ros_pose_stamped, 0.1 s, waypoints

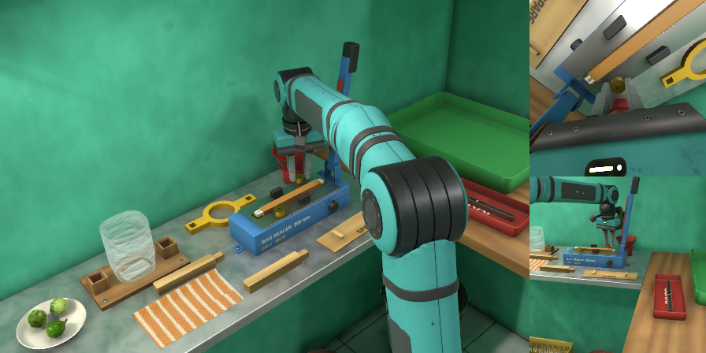R 570 -530 929, 0 0 -100, 72 69 0, 26. Camera 29 486 1656, 45 -72 -53, -87 -49 -7
pose: {position: {x: 0.5700, y: -0.5304, z: 0.9293}, orientation: {x: -0.391, y: -0.920, z: -0.002, w: 0.000}}
gripper: {position: 0.0256}

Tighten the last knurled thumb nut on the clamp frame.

pose: {position: {x: 0.5700, y: -0.5303, z: 0.9294}, orientation: {x: -0.451, y: -0.893, z: -0.001, w: 0.000}}
gripper: {position: 0.0200}
